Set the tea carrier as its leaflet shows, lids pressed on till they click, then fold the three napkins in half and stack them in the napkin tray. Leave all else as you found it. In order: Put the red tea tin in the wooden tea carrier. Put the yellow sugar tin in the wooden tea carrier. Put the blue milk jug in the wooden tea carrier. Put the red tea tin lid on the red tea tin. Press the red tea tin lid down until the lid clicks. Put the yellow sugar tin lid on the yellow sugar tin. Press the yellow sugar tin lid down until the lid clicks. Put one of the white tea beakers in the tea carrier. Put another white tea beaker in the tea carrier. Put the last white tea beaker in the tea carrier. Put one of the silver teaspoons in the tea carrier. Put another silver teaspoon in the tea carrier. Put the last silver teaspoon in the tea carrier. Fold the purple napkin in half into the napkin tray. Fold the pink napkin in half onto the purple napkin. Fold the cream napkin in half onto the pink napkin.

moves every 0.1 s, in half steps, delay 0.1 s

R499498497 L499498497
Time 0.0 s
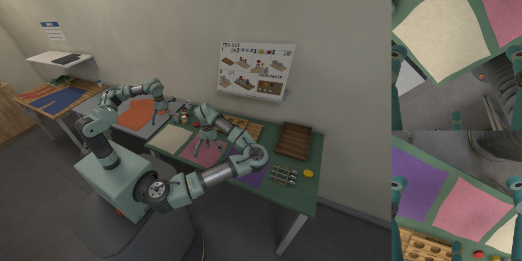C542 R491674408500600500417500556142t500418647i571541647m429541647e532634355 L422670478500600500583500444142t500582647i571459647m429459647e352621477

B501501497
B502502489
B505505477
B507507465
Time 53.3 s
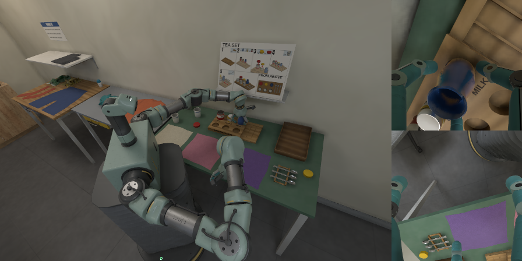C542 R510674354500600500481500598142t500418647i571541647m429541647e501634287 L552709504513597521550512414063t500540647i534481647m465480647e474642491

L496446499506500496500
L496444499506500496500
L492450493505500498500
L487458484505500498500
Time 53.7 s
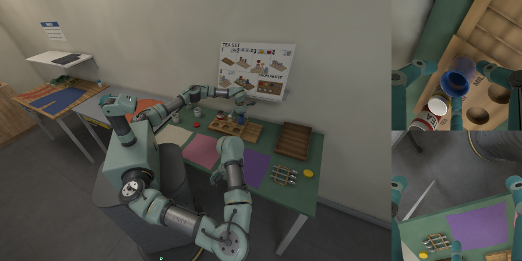C542 R510674354500600500481500598142t500418647i571541647m429541647e501634287 L552700504515596525550514415063t500540647i534481647m466480647e472637493

L478468468m499500500
L468476449
L459482435i501499500
L455484429
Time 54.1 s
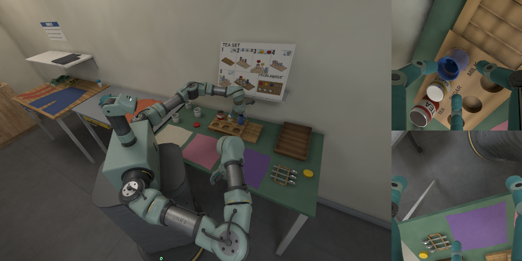C542 R510674354500600500481500598142t500418647i571541647m429541647e501634287 L548695498516595527550515415063t500540647i534481647m465480647e469632495

L449488437
L443492454497500501500
L430498481495500502500t500501500
L419504509494500504500
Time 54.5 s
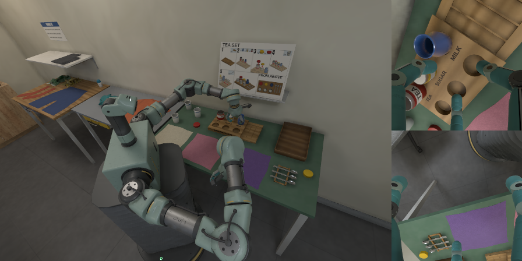C542 R510674354500600500481500598142t500418647i571541647m429541647e501634287 L540693488516595526550515415064t500540647i535480647m465480647e466629499

L409508529491500505500i501499500m499499500
L406510538491500505500t500501500
L405510540491500505500
L406510538491500505500
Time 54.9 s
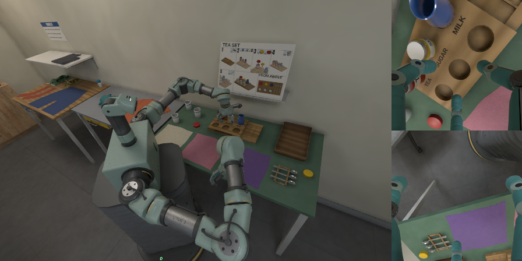C542 R510674354500600500481500598142t500418647i571541647m429541647e501634287 L525695493514597522550512414066t500541647i535479646m465479647e455629509

L406510538491500505500t500501500
L406512538493500506500
L407512539493500506500
L407510539493500506500
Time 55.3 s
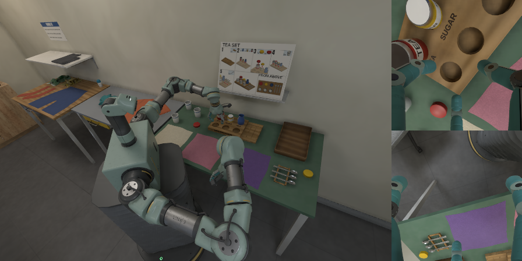C542 R510674354500600500481500598142t500418647i571541647m429541647e501634287 L508698499511598518549510414067t500542647i536479646m464479647e440631518

L407508539491500505500t500501500i501500500m499500500
L406510538491500505500
L406512538491500505500
L408510537491500505500
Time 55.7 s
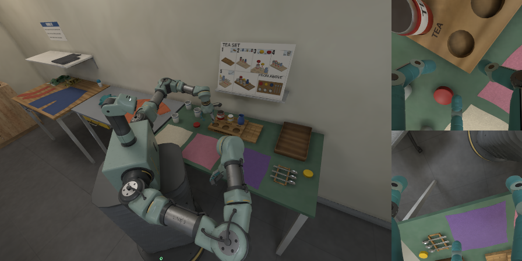C542 R510674354500600500481500598142t500418647i571541647m429541647e501634287 L493700506508599513549507413068t500542647i536479646m464479647e424634524

L413510535493500506500i501499500m499499500
L424510530494500504500
L436516526
L447522525
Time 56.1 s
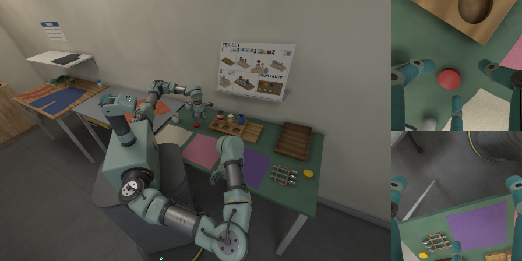C542 R510674354500600500481500598142t500418647i571541647m429541647e501634287 L478702512506599509549505413069t500542647i537479646m463479647e409638527

L454526523
L457530522
L464530520
L471530514
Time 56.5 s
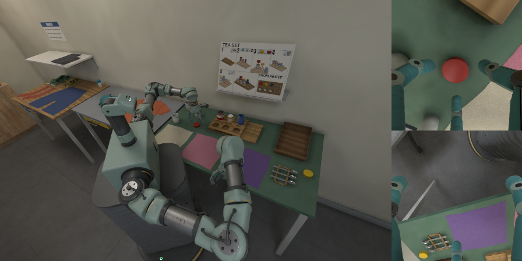C542 R510674354500600500481500598142t500418647i571541647m429541647e501634287 L470707516505600508549504413069t500542647i537479646m463479647e400641528

L482528508
L490530503
L496528499
L499528497
